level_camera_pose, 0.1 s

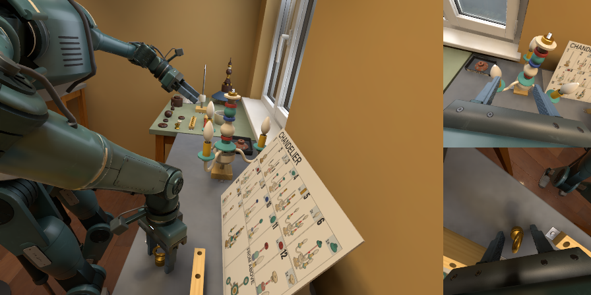R -82 469 381, -1 100 -1, -75 0 66, 54. L -71 207 846, 83 56 2, 2 1 -100, 69. Base. Camera 483, 5 42 91, 99 -12 0
R480617345499600499425500566054 L482552461583556502502501400069 B500500500

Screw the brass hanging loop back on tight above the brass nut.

R480617345499600499425500566014 L482552462
